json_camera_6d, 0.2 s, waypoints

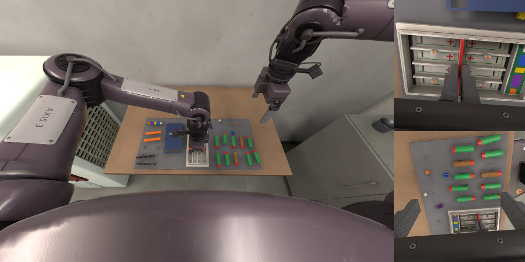R 223 -86 468, 0 53 85, 0 85 -53, 110. L 3 80 633, 0 53 85, 1 -85 53, 4. Base. Head 0 58. Camera 621, 0 -53 -85
{"right": {"position": [0.223, -0.086, 0.468], "rotation": [1.000, 0.003, 0.000, -0.002, 0.849, -0.528], "gripper": 0.110}, "left": {"position": [0.003, 0.080, 0.633], "rotation": [-1.000, -0.015, 0.004, 0.015, -0.850, 0.527], "gripper": 0.004}, "base": [0.000, 0.000, 0.000], "head": [-0.001, 1.012]}

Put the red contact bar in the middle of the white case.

{"right": {"position": [0.223, -0.086, 0.469], "rotation": [1.000, 0.002, -0.001, -0.002, 0.849, -0.528], "gripper": 0.110}, "left": {"position": [0.003, 0.078, 0.637], "rotation": [-1.000, -0.014, 0.006, 0.015, -0.850, 0.527], "gripper": 0.000}, "base": [0.000, 0.000, 0.000], "head": [-0.001, 1.012]}
